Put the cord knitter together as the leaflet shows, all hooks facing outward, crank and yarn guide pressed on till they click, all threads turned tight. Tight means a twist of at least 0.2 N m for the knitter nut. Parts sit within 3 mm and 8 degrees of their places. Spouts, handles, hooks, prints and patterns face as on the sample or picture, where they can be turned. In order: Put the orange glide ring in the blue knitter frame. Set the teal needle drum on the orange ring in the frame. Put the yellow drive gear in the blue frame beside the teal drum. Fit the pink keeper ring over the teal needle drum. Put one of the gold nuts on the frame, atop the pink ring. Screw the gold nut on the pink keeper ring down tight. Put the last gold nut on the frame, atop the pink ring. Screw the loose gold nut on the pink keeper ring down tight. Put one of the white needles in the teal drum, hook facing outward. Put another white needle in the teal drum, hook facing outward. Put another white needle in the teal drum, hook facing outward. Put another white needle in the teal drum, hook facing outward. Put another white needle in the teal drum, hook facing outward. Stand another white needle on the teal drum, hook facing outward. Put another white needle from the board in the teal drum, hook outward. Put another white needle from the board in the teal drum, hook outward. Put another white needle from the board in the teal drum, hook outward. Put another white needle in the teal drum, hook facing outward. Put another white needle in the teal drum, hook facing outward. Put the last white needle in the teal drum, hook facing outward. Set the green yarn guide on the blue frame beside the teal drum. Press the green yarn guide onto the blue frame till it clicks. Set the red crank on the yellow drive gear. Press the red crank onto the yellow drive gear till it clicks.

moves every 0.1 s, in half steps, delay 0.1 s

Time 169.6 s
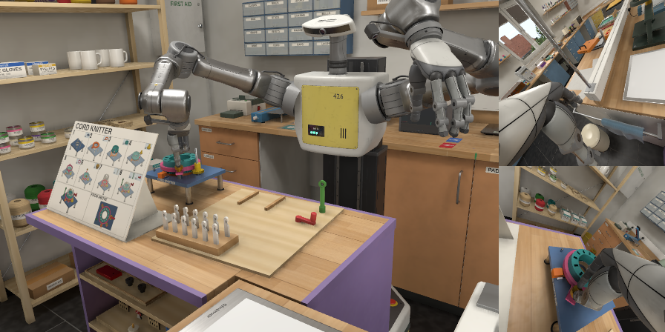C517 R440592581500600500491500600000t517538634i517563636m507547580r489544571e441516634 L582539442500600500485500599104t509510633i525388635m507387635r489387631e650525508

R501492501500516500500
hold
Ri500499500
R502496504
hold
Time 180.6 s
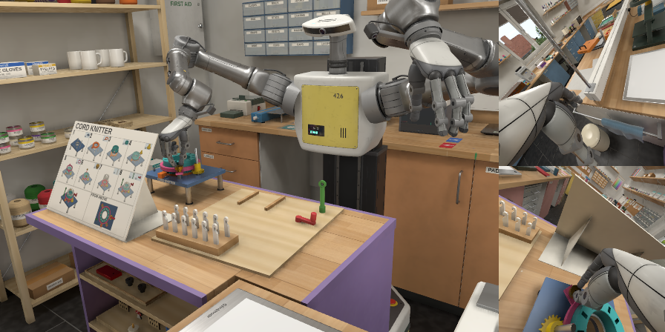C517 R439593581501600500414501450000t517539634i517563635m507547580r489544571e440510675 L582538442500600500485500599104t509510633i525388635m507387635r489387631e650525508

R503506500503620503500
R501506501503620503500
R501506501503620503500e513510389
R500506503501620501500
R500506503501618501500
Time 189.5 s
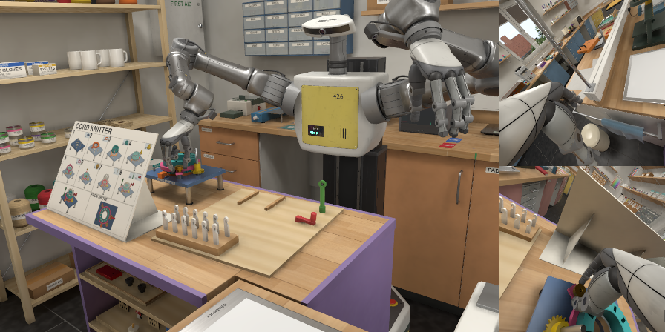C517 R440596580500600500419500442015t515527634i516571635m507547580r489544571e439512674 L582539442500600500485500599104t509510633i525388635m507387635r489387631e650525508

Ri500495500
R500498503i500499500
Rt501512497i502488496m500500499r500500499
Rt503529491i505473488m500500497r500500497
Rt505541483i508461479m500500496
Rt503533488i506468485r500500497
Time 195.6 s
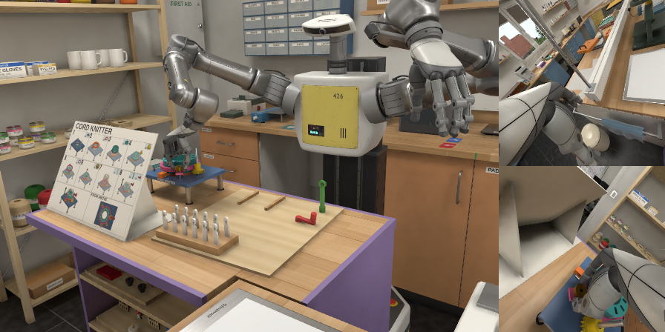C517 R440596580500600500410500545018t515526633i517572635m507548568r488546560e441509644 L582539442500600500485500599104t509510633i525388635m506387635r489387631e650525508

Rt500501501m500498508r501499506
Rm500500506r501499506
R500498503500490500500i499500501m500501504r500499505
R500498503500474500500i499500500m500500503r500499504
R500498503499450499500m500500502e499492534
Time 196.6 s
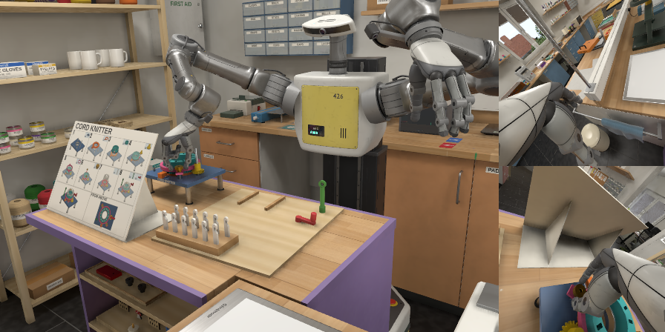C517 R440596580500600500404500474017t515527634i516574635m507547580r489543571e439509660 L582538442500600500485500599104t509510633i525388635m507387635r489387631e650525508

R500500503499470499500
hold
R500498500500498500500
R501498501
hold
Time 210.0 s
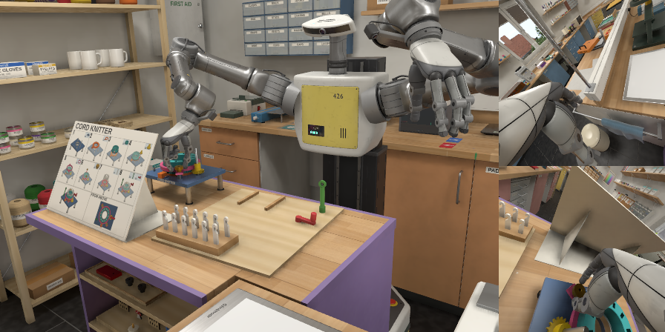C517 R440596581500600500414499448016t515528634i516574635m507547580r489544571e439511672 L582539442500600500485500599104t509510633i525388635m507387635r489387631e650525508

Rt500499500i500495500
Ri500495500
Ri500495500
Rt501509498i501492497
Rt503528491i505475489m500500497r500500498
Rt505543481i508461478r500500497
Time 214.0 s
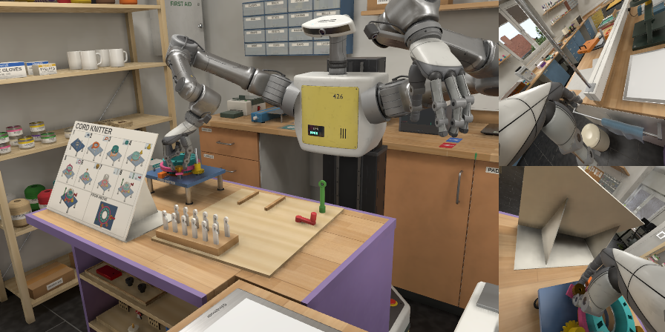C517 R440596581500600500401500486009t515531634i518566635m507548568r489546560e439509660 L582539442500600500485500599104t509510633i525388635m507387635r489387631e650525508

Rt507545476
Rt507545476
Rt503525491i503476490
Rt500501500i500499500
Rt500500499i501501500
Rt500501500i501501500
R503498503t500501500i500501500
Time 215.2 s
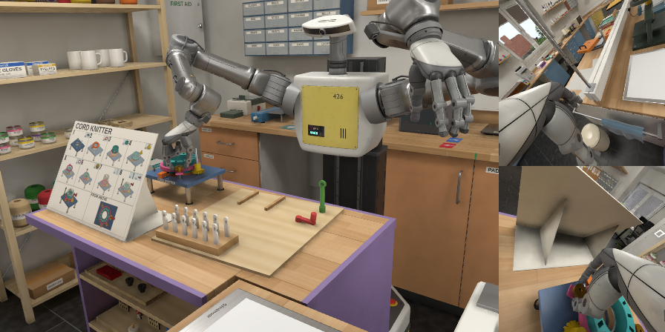C517 R440596581500600500401500487018t515526633i518572635m507548570r489546562e439509659 L582539442500600500485500599104t509510633i525388635m507387635r489387631e650525508

R500490503m500500506r500499506
R500476503m500500505
R503466497t500501500r500499503
R508466491500498500500
R517474472500490500500m500500501r500500501e509484476
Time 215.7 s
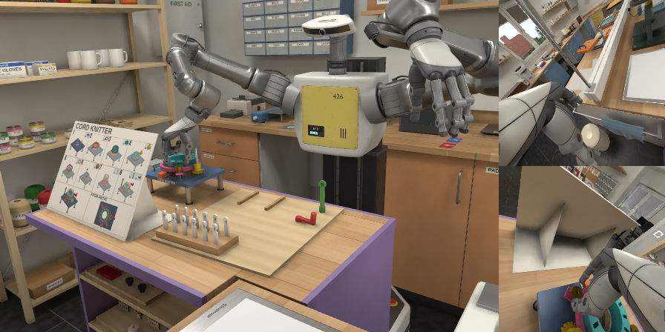C517 R440592580500600500401500487019t514526634i517576636m507547579r489544570e440508660 L582539442500600500485500599104t509510633i525388635m506387635r489387631e650525508

R529486448500484500500
R541496421499476501500
R547500396499468501500
R548498381499464501500
R543498374497462500500e522508403
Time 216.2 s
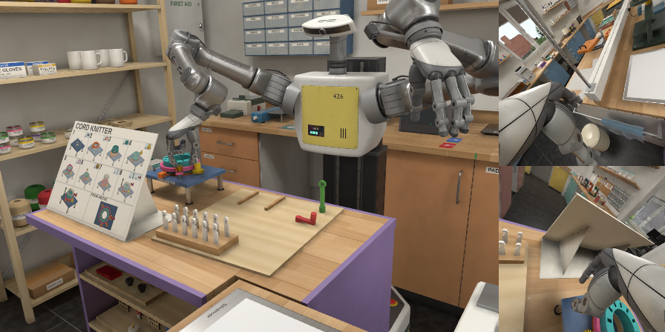C517 R448589563499600500405499470019t514526634i517575636m507547580r489544571e443505646 L582539442500600500485500599104t509510633i525388635m507387635r489387631e650525508

R534502371496460502500
R526506369496460502500
R514514366496462502500
R505524365494462503500
R498530376494464503500
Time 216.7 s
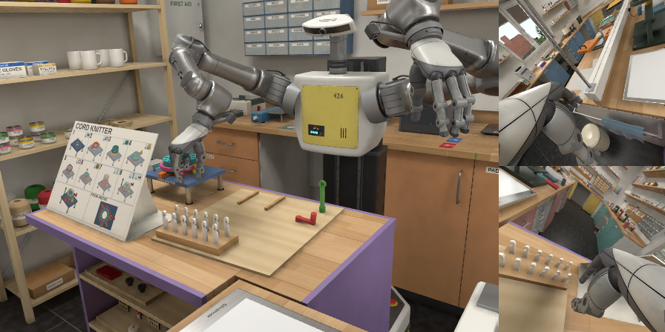C517 R457590527499600500421499439019t514526634i517575636m507547580r489544571e449511621 L582539442500600500485500599104t509510633i525388635m507387635r489387631e650525508

R493530393496468502500
R491524421494476500500
R491516454494486500500
R493508478496492502500
R495502490
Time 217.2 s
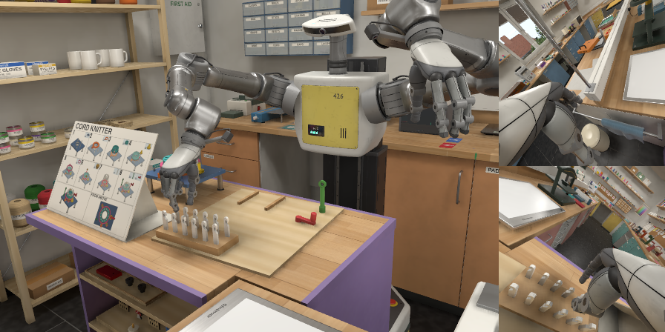C517 R456598501498600498439497421019t514526634i517575636m507547580r489544571e453524606 L582539442500600500485500599104t509510633i525388635m507387635r489387631e650524508

hold
hold
hold
hold
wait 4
R499502501500498500500
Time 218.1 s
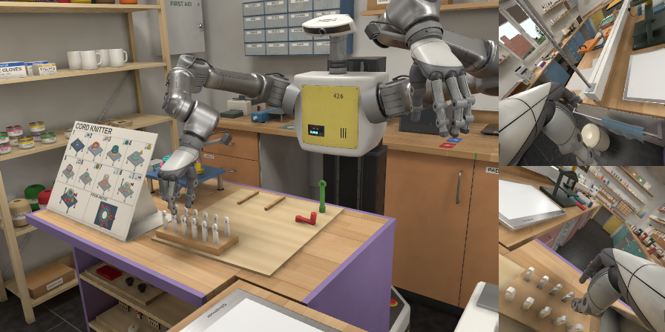C517 R455598500497600497440496420019t514526634i517575636m507547580r489544571e454525605 L582539442500600500485500599104t509510633i525388635m507387635r489387631e650524508

R499510501
R500520503
R499526504
R499522504
R500514503
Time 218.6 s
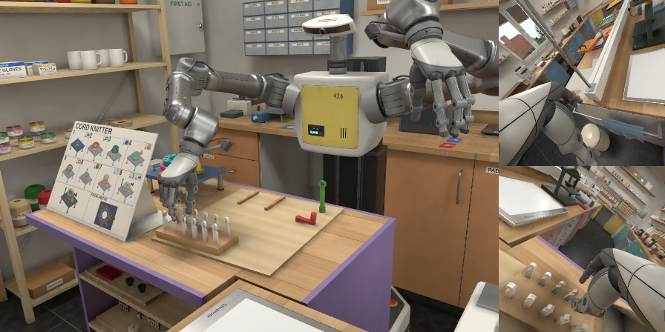C517 R455603500497600497441496419019t514526634i517575636m507547580r489544571e453527604 L582539442500600500485500599104t509510633i525388635m507387635r489387631e650524508

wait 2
R499498504
hold
Rt500502500i499497500
Rt501505500i500494500
Rt501505500i500494500
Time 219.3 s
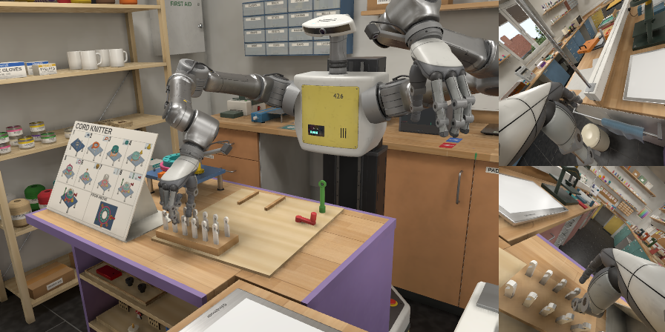C517 R455604500497600497441496419018t515526634i516575636m507547580r489544571e453528604 L582539442500600500485500599104t509510633i525388635m507387635r489387631e650524508

Rt501505500i501493500
Rt501504500i501494500
Rt501504500i501493500
Rt500504500i500494500
Rt501504500
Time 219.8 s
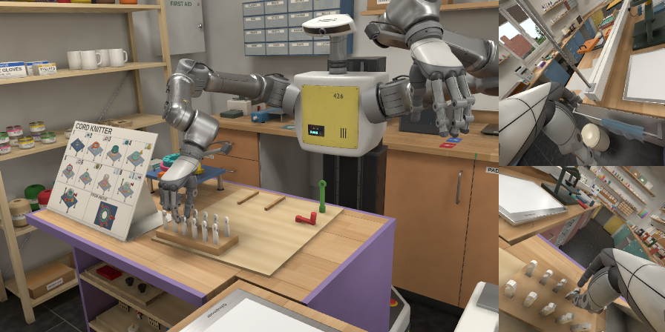C517 R455604500497600497441496419006t516534634i517565636m507547580r489544571e453528604 L582539442500600500485500599104t509510633i525388635m507387635r489387631e650524508

Rt501504500
Rt501504500
Rt500502500i501497499
Rt500506498i501492497m500500498r500500498
Rt500502500i500500499m499500500r500499500
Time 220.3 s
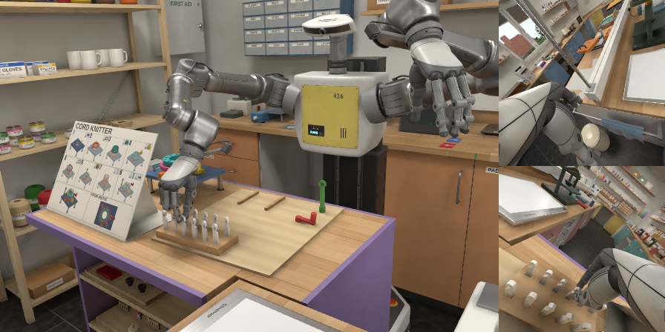C517 R455604500497600497441496419000t517539634i517560636m507547580r489544571e453528604 L582539442500600500485500599104t509510633i525388635m507387635r489387631e650524508

Rr500500501
Rt500503499i500497499m500500501r500500501
Rt500507497i501491497m500500498r500501498
Rt501511496i502486496m500500496r500500497
Rt501511496i502488496r500500497
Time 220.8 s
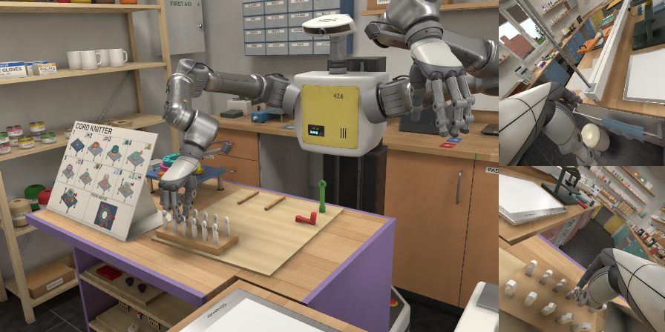C517 R455604500497600497441496419000t517540634i518559635m507547579r489544571e453528604 L582539442500600500485500599104t509510633i525388635m507387635r489387631e650524508

R502492504t501511497m500500497r500500497
R502482504t501511497m500500497r500500497
R500468503t501511496i502490496m500500497r500500497
R500456503t501510497i502491497m500500497r500500497
R500450503t500509497i501493497m500500497r500501497
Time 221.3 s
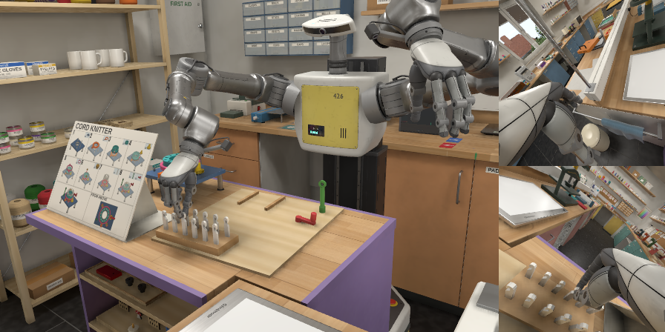C517 R455601500497600497441496419000t517540634i518558635m507547574r489544566e453527605 L582539442500600500485500599104t509510633i525388635m506387635r489387631e650524508

R500450506499502499500t501508497m500500497r500501497
R501448517499510499500t501507498m500500497r500501497e507468507
R501448531500524497500t501509497i502491497m500500497r500501498
R502448551500544497500t501511496i502490496m500501498r500501499
R503448568500560497500t501512496i502489496r500502499
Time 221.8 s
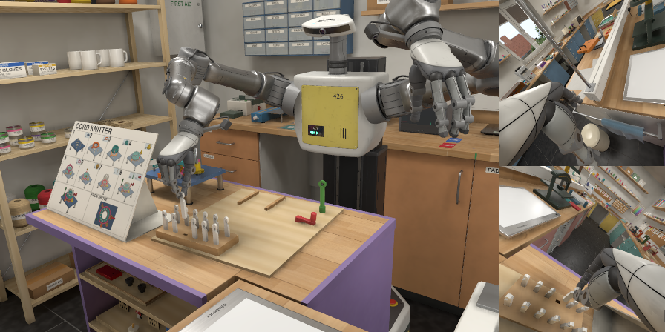C517 R455588503498600496434496425000t517540634i518558635m507548569r489545561e454518608 L582539442500600500485500599104t509510633i525388635m507387635r489387631e650525508

R501448585501576496500t501511496m500501499
R498450596503588494500t501511497
R497458601504592496500t501511497
R496470602506592497500t501511497
R491482601506594497500
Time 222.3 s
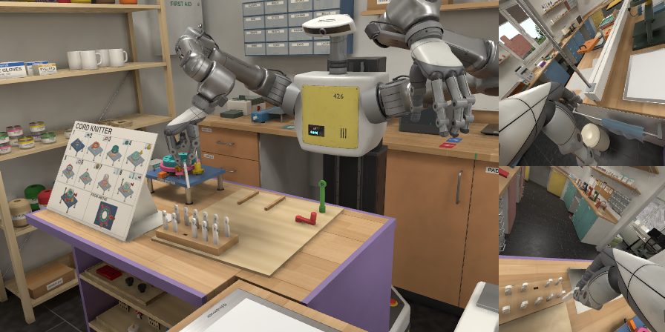C517 R455575525500600496401500486000t517541634i518558635m507549568r489547560e458504613 L582539442500600500485500599104t509510633i525388635m507387635r489387631e650525508

R488492601504594496500t501510497i501491497e501496501
R488498601505594494500t501509497i501492497e499496507
R486500601507592495500t501507497i501493497e498494511
R481500600507592495500t501506498i501494498e495490517
R480498598507594495500m500499501r500499501e486494527
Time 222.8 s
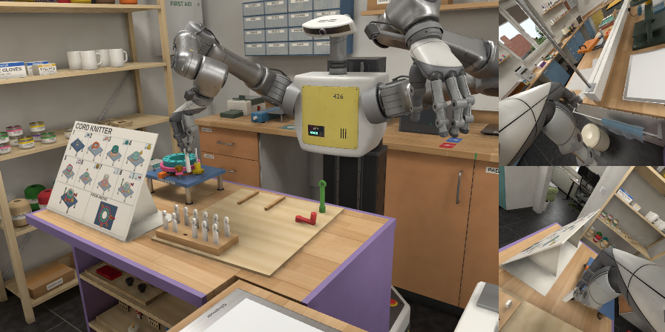C517 R453573551501600497425503566000t517541634i518558635m507549568r489547560e458500618 L582539442500600500485500599104t509510633i525388635m507387635r489387631e650525508

R479498600507594495500t501510497i501490497e472508539
R476500600507594495500t501511497i501489496e461518551
R471502599507594495500t501511497i502488496m500500499e456522563
R470502597507594495500t501510497i502490496r500501499e456522574
R470500597507592495500t501507497i501493497e455530587
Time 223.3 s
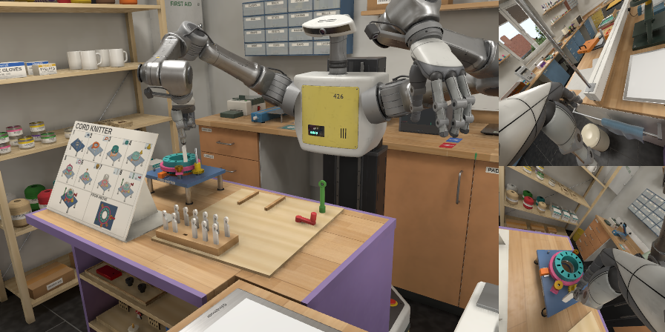C517 R447573576503600499501501600000t517541634i518558635m507548568r489546561e450500632 L582539442500600500485500599104t509510633i525388635m506387635r489387631e650525508

R467500598507592495500t501505498i501495498m500500501e459530598
R463500596508592497500t500504499i500496499m500500502r500499502
R463500593508590497500t501508498i501493498
R468504579507578498500t502512497i502489496r500499501
R474506566504564498500t501510497i502490496m500500499e486534583
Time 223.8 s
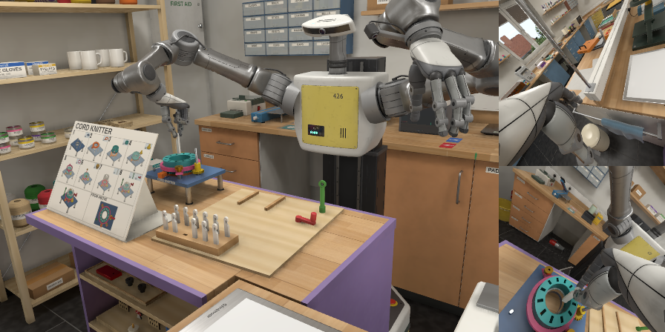C517 R438573602506600501576495565000t517540634i518558635m507548569r489546562e441506660 L582538442500600500485500599104t509510633i525388635m507387635r489387631e650525508

R483506545504544498500t501508498i501492497r500501499
R490506526504524498500t501505498i501494498r500500499
R496504510501512499500t500504499i500496499m500500501r500500501
R500502506t500503499i500497499m500499503r500499502
R502498504m500499504r500499503
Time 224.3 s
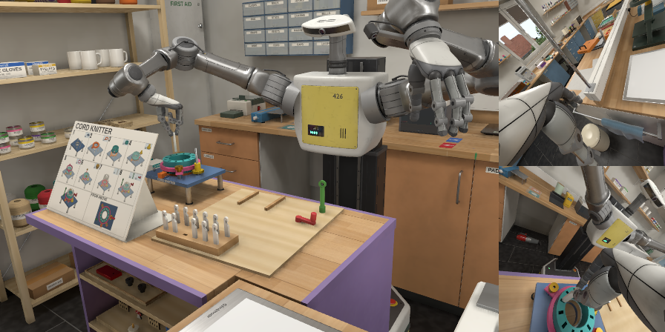C517 R433575612508600502594492533000t517540634i518558635m507548569r489546561e439512675 L582538442500600500485500599104t509510633i525388635m506387635r489387631e650525508

Rt501503499i501497499m500499504r500499503
Rt500502499i500498499m500500503r500499503
Rm500500503r500499503
Rt501505499i501495499m500500501
Rt501509498i501492498m500500499r500500499
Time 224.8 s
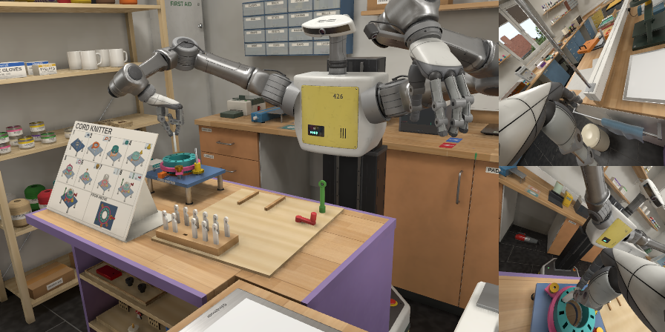C517 R433575612508600502594492532000t517539634i518559635m507547575r489544566e439512675 L582538442500600500485500599104t509510633i525388635m506387635r489387631e650525508

R503498500t501512496i502488495m500500497r500501497
Rt501509497i501490496m500500497
R503500500t501507498i501493498m500500497r500501497
Rt501506498i501495498m500501497
Rt501505498i501495498m500501499
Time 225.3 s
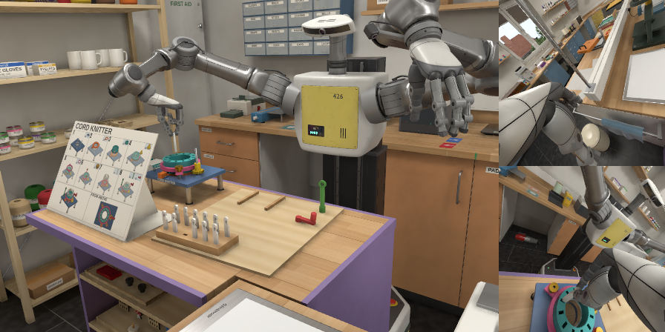C517 R433575612508600502594492532000t517540634i518558635m507547572r489545563e439512675 L582538442500600500485500599104t509510633i525388635m506387635r489387631e650525508

R503498503t501504499i501496499m500500501r500500501
R503498503501500501500m500499502r500499502
R504498501503496500500t501508498i501491497
R504502501504494498500t501507498i501492497m500500499r500500499
R501510501t501505499i501495498
